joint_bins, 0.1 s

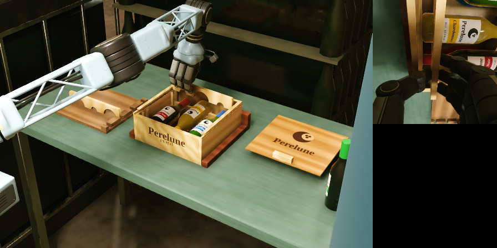R joints 31 76 65 41 126 -86 9, 952 -167 1031, -4 14 -99, -100 7 5, 6, tips 0 -16 175, 30 13 178, 0 13 178, -30 13 178. Torso joints 586. Base. Camera -516 -1005 1943, 73 42 -54, 49 -87 0

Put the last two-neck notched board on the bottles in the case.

137 124 128 147 126 146 136 0 128 128 128 128 128 128 128 128 128 128 129 128 128 128 128 128
